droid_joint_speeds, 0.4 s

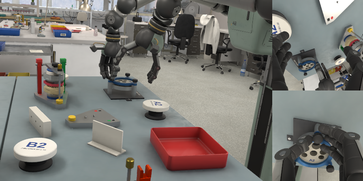R joints 105 -5 -134 56 -57 36 -140, 662 -32 944, 1 0 -100, 44 -90 0, 23, tips 0 -19 145, 23 11 144, 0 22 147, -23 11 144. L joints 89 55 -81 107 -75 -6 -41, 598 230 1034, 35 -22 -91, 93 1 36, 109, tips 0 64 145, 23 -63 146, 0 -63 146, -23 -63 146. Torso joints 761. Base. Camera 737 1217 1241, -14 -95 -27, -99 13 8

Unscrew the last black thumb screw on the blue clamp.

[-0.23, 0.05, 0.54, -0.30, -0.55, -0.39, 1.66, 0.76, 0.000, -0.005, 0.003, 0.000, 0.015, 0.005, 0.000, -0.007, 0.000, 0.000, 0.014, 0.005, 0.00, 0.00, 0.00, 0.00, 0.00, 0.00, 0.00, 0.14, 0.000, 0.000, 0.000, 0.000, 0.000, 0.000, 0.000, 0.000, 0.000, 0.000, 0.000, 0.000, 0.000, 0.000, 0.000, 0.000]
